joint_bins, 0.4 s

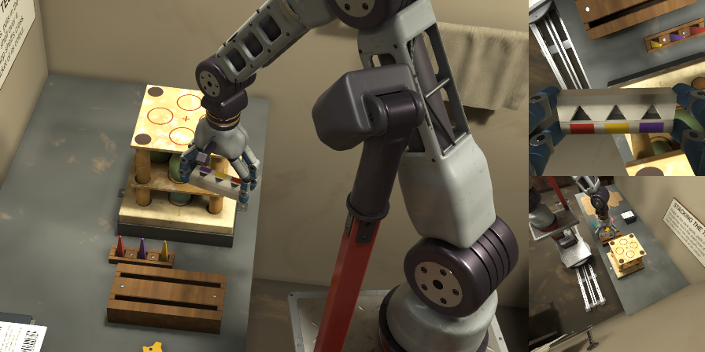R joints -43 28 118 -1 33 -20, 576 322 1001, 1 0 -100, 45 89 0, 99, tips 18 -58 147, 18 57 147, -18 57 147, -18 -58 147. Torso joints 511. Base. Camera -454 435 2054, 70 -13 -70, -10 -99 9

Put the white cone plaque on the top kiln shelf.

135 121 98 130 164 175 170 128 128 128 128 128 128 128 128 128 128 128 128 128 128 128 128
